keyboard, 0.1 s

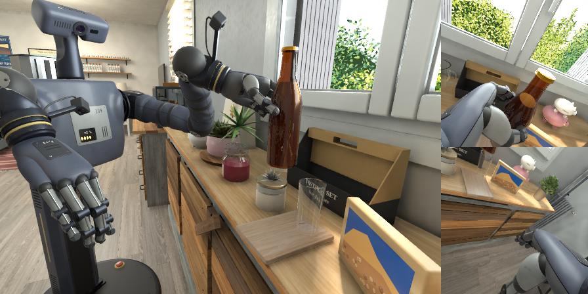R -221 208 323, 0 100 0, 91 0 -42, 96, tips 15 -12 123, 21 106 124, 4 106 125, -13 107 122, -28 104 102. L 125 39 454, 55 50 -66, -77 0 -64, 54, tips 15 -13 125, 23 -81 125, 6 -82 125, -10 -43 56, -22 -42 51. Camera 1150, 0 25 97, 100 -1 0

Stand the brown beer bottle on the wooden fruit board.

L> a8 f13 s4 e1 x15
